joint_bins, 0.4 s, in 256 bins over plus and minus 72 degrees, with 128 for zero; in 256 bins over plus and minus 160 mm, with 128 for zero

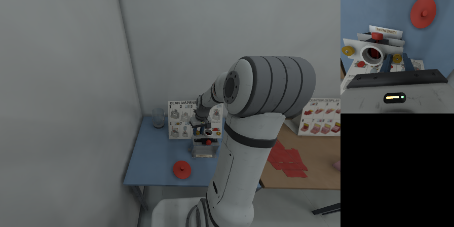R joints 7 12 121 0 47 163, 473 -48 191, 0 0 -100, -18 98 0, 32. Torso joints 465. Base. Camera 9 146 728, 78 -4 -63, -5 -100 0

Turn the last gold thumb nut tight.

128 128 128 128 128 134 80 128 128 128 128
